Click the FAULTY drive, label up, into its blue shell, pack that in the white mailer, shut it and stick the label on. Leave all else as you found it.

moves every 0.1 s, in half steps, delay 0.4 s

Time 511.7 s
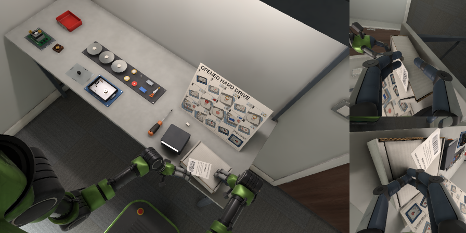C566 R570776293451575544444434550000t500500642i512506646m488506647e536711209 L531777291585547477455588512025t500522645i512479647m488479647e426713251

L505494530501498498500t500495500i500506500m500505500
L509496537t500495500i500506500m500505500
L508498535t500495500i500506500m500505500
L506500527500500500500t500495500i500506500m500505500
L503500516t500495500i500506500m500505500
Lt500495500i500505500m500505500
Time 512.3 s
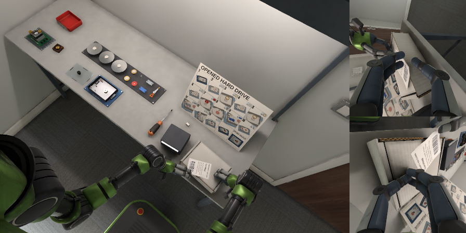C566 R570776293451575544444434550000t500500642i512506646m488506647e536711209 L531777295586547477455589512013t500515645i512486647m488485647e427713252

R499508496 Lt500501500i500501499m500506500
Lt500490495i500509495m500508496
Lt500478487i500518490m500516491
L501498498501500502500t500470480i500524486m500521487
L505490496502500506500t500472482
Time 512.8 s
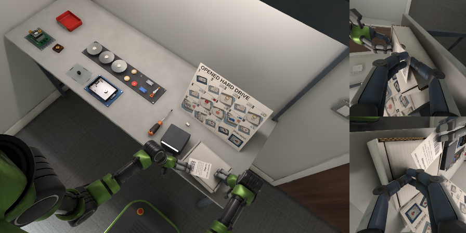C566 R570776293451575544444434550000t500500642i512506646m488506647e536711209 L532777300586546477455589512000t500509646i512493648m488492647e431714254

L510482497502500514500i500524487m500521488
L513470496504500522500t500474483
L519462494506500527500
L521460494508500533500t500475484
L525460494508500533500
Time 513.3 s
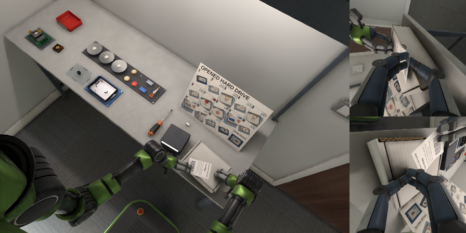C566 R570776293451575544444434550000t500500641i512506646m488506647e536711209 L533776300585548478454588512000t500506644i512495646m488494646e431714254

L527462494507500531500
L529466493509500529500
L519472492507500523500
L507478496503500518500
L496480499
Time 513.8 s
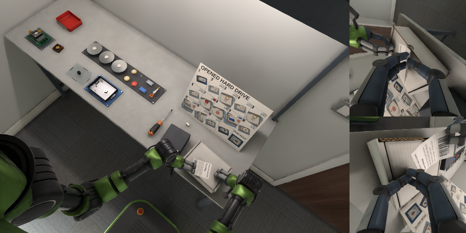C566 R570776293451575544444434550000t500500641i512506646m488506647e536711209 L537768299573566481436575517000t500505643i512495646m488494646e435714258

L492480500
Rm500499499 L490480501
L490482501
L492486500
hold
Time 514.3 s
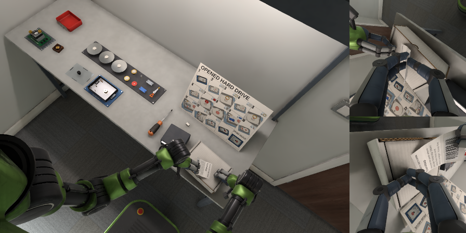C566 R570776293451575544444434550000t500500641i512506646m488506647e536711209 L539763298562576484426565519000t500505643i512495646m488494646e442714262

Rm500498500 Lt500476485i500524486m500522487
hold
hold
R501494498 L504490501500506494500
R505480496 L507480502498514488500
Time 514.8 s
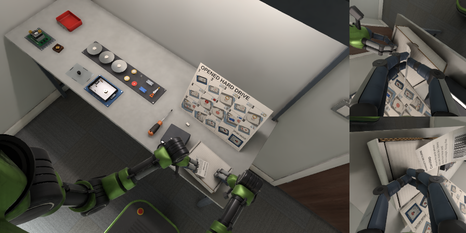C566 R570776293451575544444434550000t500500641i512506646m488506646e536711209 L537760298562576483426565519000t500505643i512495646m488494646e441714261

R516466489 L519470507495526483500
R525458484 L528466510493536477500
R528462483i500499500 L539468518488546474500
R527470486t500499501 L542476523485550471500
R519480492 L542492527486548473500
R511490497 L535506527487540477500
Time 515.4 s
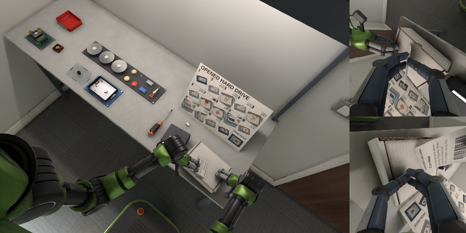C566 R571774293451575544444434550000t500496643i512505646m488505647e537711209 L539757299565573478431569524000t500505643i512495646m488494646e442714262

L523524522491528484500
Rm500499499 L510538518495516491500
R494500502 L494546514500508500500t500477486i500525486
R489502505 L485550513504502505500
R479508513 L479548515510500512500
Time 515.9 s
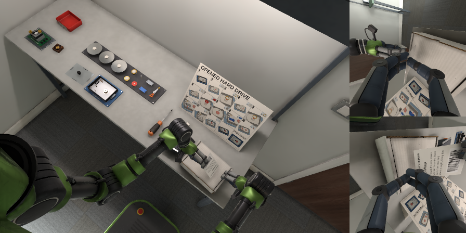C566 R576768290450575544444433550000t500496643i512505646m488505647e538711209 L548754303564556448456583535000t500505643i512495646m488494646e452711272

R471514521t500500501 L479548515515500516500
R466516527 L483542513518500520500
R464516527 L486538508519500521500
R471512523 L491530505518500520500
R477510515 L492524502515500516500
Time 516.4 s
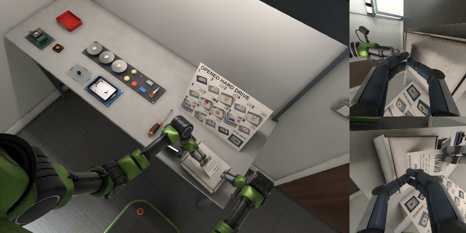C566 R575768292450575544444433550000t500496643i512505646m488505646e538711209 L548763306561555443460583538000t500506643i512495646m488494646e456710275

R486504508 L494514502
R492502502m500498500
hold
hold
Rm500498499
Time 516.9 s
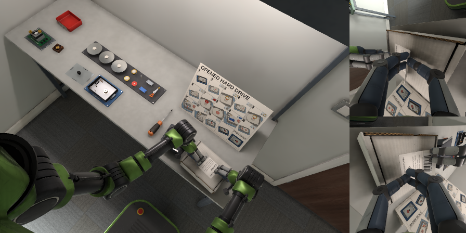C566 R569772297450575544444434550000t500497644i512505646m488505646e537710211 L545772309552570451449571548000t500506643i512495646m488494646e457710275

hold
hold
R495504512
R495512525
R494518529
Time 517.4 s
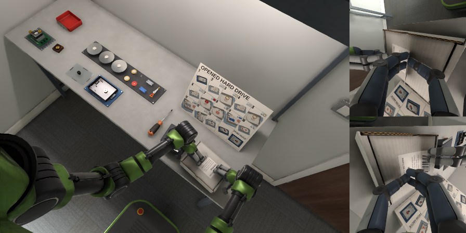C566 R568772298450575544444433550000t500497644i512505646m488504647e537710211 L545773309551572452448570549000t500506643i512495646m488494646e458710275

R495520525 Lt500477487i500525485m500523486
R496516516
R495510506
R490508495t500509495i500490495m500490495
R483506486501500502500t500518488i500481490m500481489
R477506478t500523483i500477487m500476486
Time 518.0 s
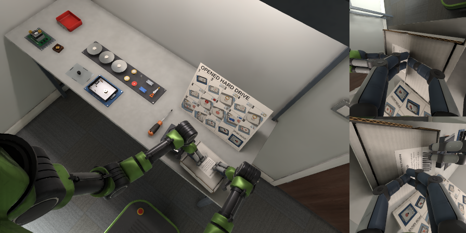C566 R568775302450575544444433550000t500497644i512505646m488504647e538709215 L545773309551572452448570549000t500506643i512495646m488494646e457710275

R474504470t500520486i500480489m500478488
R472504469t500515491i500485492m500481491
R471504471t500511494i500489494m500485493
R469504480t500508497i500492496m500488495
R469504493t500505499i500495498m500491497
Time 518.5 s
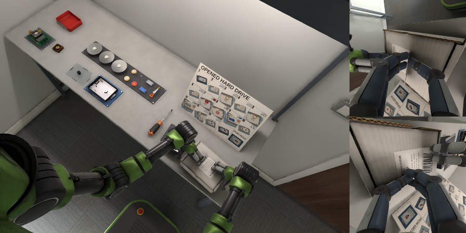C566 R566776302450574545445433549000t500502640i512502645m488503645e538709214 L545773309551572452448570549000t500506643i512495646m488494646e457710275

R468504505t500502500i500498499m500493498
R469504516t500497502i500501500m500498499
R468504520t500496502i500501501m500498500
R471504523i500501500
R485502525
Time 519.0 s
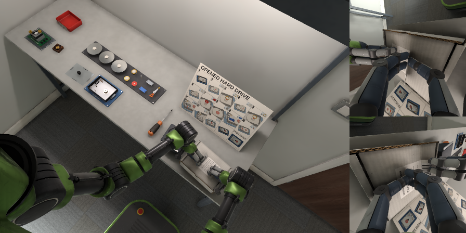C566 R561776298450574545445433549000t500502642i512503645m488503646e534711208 L545773309551572452448570549000t500506643i512495646m488494646e458710275

R498502528t500499500i500498499m500495498
R511502530
R517502530
R521502529
R520502525t500500501m500494498
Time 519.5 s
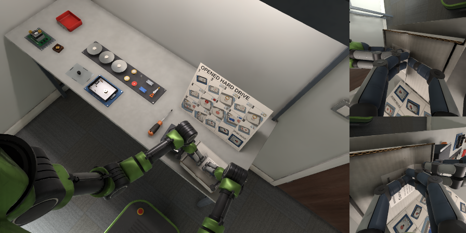C566 R556776302450574545445433549000t500501642i512505646m488504647e533711210 L545773309551572452448570549000t500506643i512495646m488494646e458710275

R510502514499500498500i500498499
R498502501
R486506489
R482508482
R485508484
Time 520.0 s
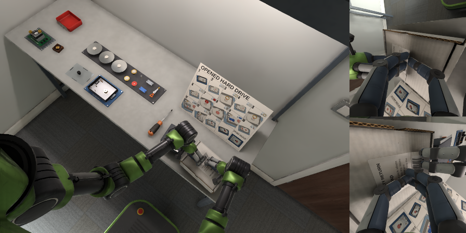C566 R559776309449574545445432549000t500501642i512504646m488505647e537708217 L545773309551572452448570549000t500506643i512495646m488494646e458710275

hold
hold
Lt500478487i500525484
hold
Lt500483491i500520489m500518490
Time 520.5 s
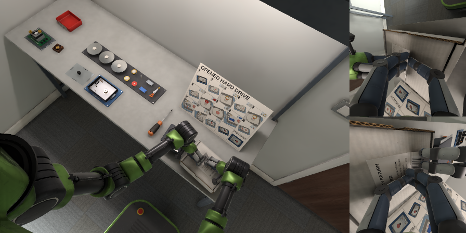C566 R558776308450574545444433549000t500501642i512504646m488505647e536709216 L545773309551572452448570549000t500506643i512495646m488494646e457710275

L496498499t500494497i500507497m500506497
L493498498t500501500i500499500m500499500
R494508493 L491496498501500502500t500502500i500498500m500498500
L491494497t500503500i500497500m500497500
L489494491t500503500i500496500m500496500
L485496486t500506500i500493500m500494500
L482498480t500506500i500494500
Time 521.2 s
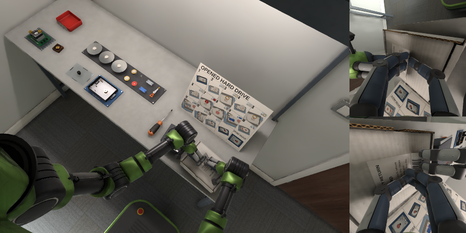C566 R558776308450574546444433548000t500501642i512504646m488505647e536709216 L545773309551572452448570549000t500507644i512495646m488494646e457710275

L478498475t500506501m500496501
L478498475t500504501
L478500475t500503501
Lt500501500i500499500
L490500488
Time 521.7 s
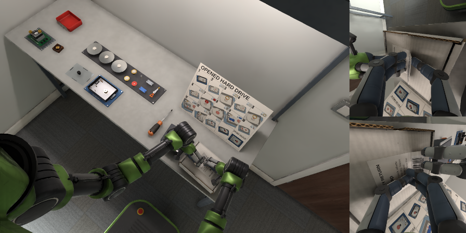C566 R558776307450574545444432548000t500502642i512505646m488507648e536709215 L543772308550572453448569550010t500515645i512488646m488488646e456710273

Lt500499499
Lt500498499
hold
Lt500497500
hold
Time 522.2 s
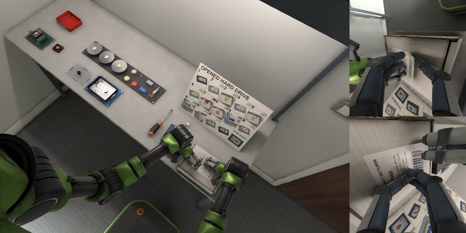C566 R558776308450574545444432548000t500502642i512505646m488507648e536709215 L540772305551572453448569550017t500520646i512486646m488486647e452711271

hold
R493506492 L497500497500500500500t500498500
R487506485 L499500498t500499500
R479506477
R475506472
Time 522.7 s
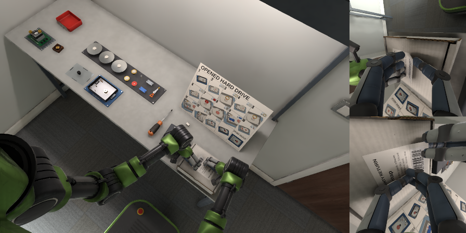C566 R558776308450574545444432548000t500502642i512505646m488507648e536709216 L540772304550572453448569550015t500517645i512486646m488486647e452712270

R475508474
R479510477
R485510484 L500498500504500505500t500501500
R488512489 L498496501507500510500
L497494503510500514500
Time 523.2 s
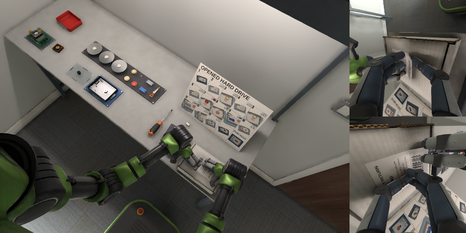C566 R555776305450574545444433549000t500502642i512505646m488506648e534710213 L540772304550572453448569550013t500516645i512486646m488486647e452712270

R493512492 L494494502510500514500
L492492502510500514500
L492492502510498514500t500499500
L493492504507500510500
L493494504504500507500t500499500
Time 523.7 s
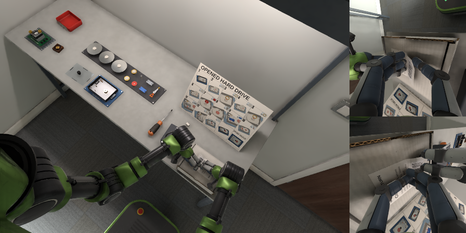C566 R553776304450574546444432548000t500502642i512505646m488507648e532711210 L540771304547576455445565552014t500517646i512486646m488486647e453711270

L493494504
L494494502
hold
L496498501
hold
